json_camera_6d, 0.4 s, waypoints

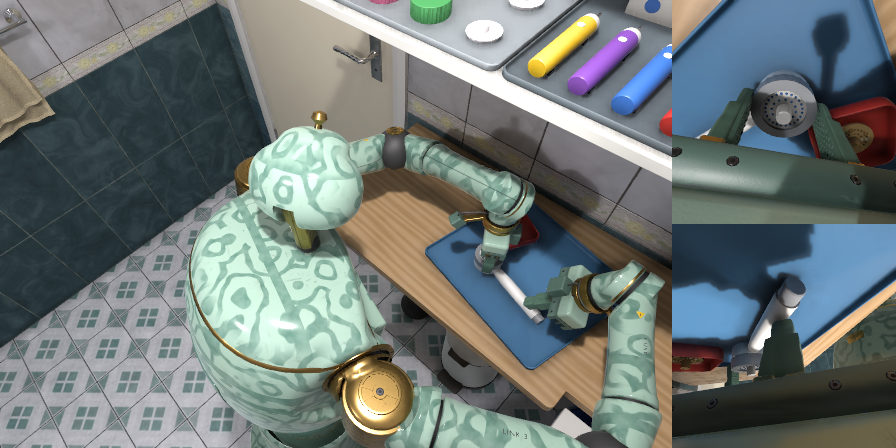R 400 161 924, -41 27 87, -46 76 -46, 0. L 339 67 998, 11 57 81, 30 -80 52, 61. Base. Camera 931, -11 -57 -81
{"right": {"position": [0.400, 0.161, 0.924], "rotation": [0.783, 0.592, 0.190, -0.463, 0.760, -0.456], "gripper": 0.000}, "left": {"position": [0.339, 0.067, 0.998], "rotation": [-0.948, -0.186, 0.259, 0.299, -0.801, 0.519], "gripper": 0.061}, "base": [0.000, 0.000, 0.000]}

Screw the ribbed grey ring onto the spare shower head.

{"right": {"position": [0.400, 0.165, 0.928], "rotation": [0.783, 0.593, 0.185, -0.465, 0.757, -0.460], "gripper": 0.000}, "left": {"position": [0.339, 0.068, 0.998], "rotation": [-0.850, -0.370, 0.375, 0.516, -0.732, 0.445], "gripper": 0.050}, "base": [0.000, 0.000, 0.000]}
